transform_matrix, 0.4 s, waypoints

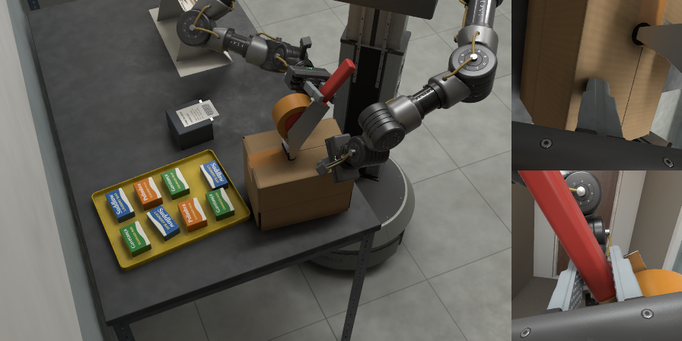R 493 -7 378, 71 68 17, 59 -72 37, 28. L 556 16 208, -29 -55 -78, -66 -47 58, 0. Base. Camera 1554 243 1397, -59 -25 -77, -36 93 -2
right matrix: -0.371 0.592 0.715 0.493 0.159 -0.718 0.678 -0.007 0.915 0.365 0.172 0.378; gripper: 0.028
left matrix: 0.687 -0.664 -0.294 0.556 -0.691 -0.472 -0.547 0.016 0.225 0.579 -0.784 0.208; gripper: 0.000
base: 0.000 0.000 0.000

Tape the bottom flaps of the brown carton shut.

right matrix: -0.354 0.601 0.716 0.446 0.143 -0.722 0.677 0.056 0.924 0.342 0.170 0.374; gripper: 0.000
left matrix: 0.694 -0.658 -0.292 0.555 -0.687 -0.485 -0.541 0.019 0.215 0.576 -0.789 0.200
